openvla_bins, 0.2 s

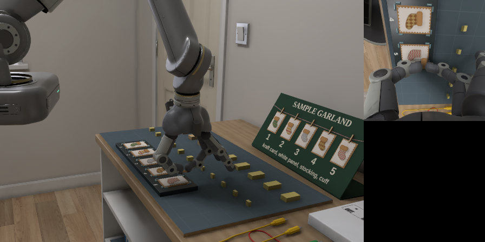R 6 122 967, -3 92 38, 92 -13 38, 5, tips 0 -16 158, 30 113 166, 0 12 160, -30 114 166. Base. Camera 427, 2 -96 -26

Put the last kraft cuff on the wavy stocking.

119 134 136 125 128 127 0 128 128 128 128 128 128 128 128 128 128 128 128 128 128 128
